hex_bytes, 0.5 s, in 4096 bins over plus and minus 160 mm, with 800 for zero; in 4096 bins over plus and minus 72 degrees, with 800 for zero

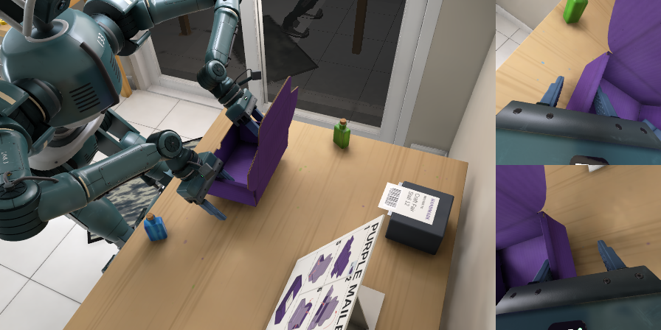R -117 793 596, 56 82 -13, -43 15 -89, 70. L -19 791 819, 62 71 -33, -16 -30 -94, 54. Base. Camera 852, -7 74 66, 100 9 0

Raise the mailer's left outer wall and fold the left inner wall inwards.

7B481A9798087FA7F15CD77879B95B80B8047F3833800800800
